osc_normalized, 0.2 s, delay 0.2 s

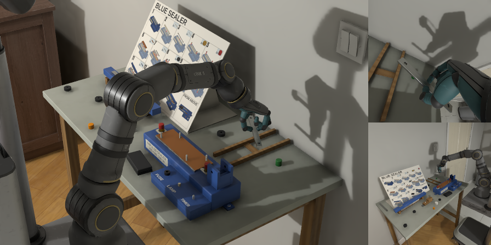R 566 61 122, 0 0 -100, 88 -47 0, 4, tips 15 25 91, 16 47 92, 5 38 52. Base. Camera -329 -973 1018, 46 71 -54, 84 -54 0

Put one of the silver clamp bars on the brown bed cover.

[-0.089, 0.160, 0.000, -0.001, 0.000, 0.219, 1.00, 0.000, 0.000, 0.000, 0.000, 0.000, 0.000, 0.000, 0.000, 0.000, 0.000, 0.000, 0.000]
